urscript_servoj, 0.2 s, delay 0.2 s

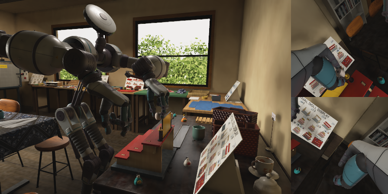R joints 83 97 -69 102 86 -43 9, 600 -661 289, 0 0 -100, 100 0 0, 19, tips 21 31 153, 22 86 155, 9 54 92. L joints 105 -5 -88 86 43 -77 71, 667 -383 287, 5 -2 -100, -91 40 -5, 12, tips 22 -36 153, 23 -82 155, 9 -55 79. Torso joints 468. Base. Camera 901 -1201 496, -34 93 -15, 94 34 1
servoj([1.4527, 1.6925, -1.2117, 1.7860, 1.5051, -0.7425, 0.1503]) # right
rq_move(215) # right
set_thumb([0.021, 0.031, 0.153]) # right
set_index([0.022, 0.086, 0.155]) # right
set_middle([0.009, 0.054, 0.092]) # right
servoj([1.8275, -0.0960, -1.5376, 1.4955, 0.7467, -1.3489, 1.2319]) # left
rq_move(230) # left
set_thumb([0.022, -0.036, 0.153]) # left
set_index([0.023, -0.082, 0.155]) # left
set_middle([0.009, -0.055, 0.079]) # left
set_torso([0.468])
set_base([0.000, 0.000, 0.0000])

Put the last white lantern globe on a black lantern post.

servoj([1.4508, 1.6916, -1.2146, 1.7845, 1.5058, -0.7393, 0.1494]) # right
set_index([0.022, 0.085, 0.155]) # right
servoj([1.8015, -0.0983, -1.5542, 1.4700, 0.7137, -1.3092, 1.2339]) # left
rq_move(255) # left
set_thumb([0.023, -0.044, 0.151]) # left
set_index([0.024, -0.074, 0.153]) # left
set_torso([0.469])
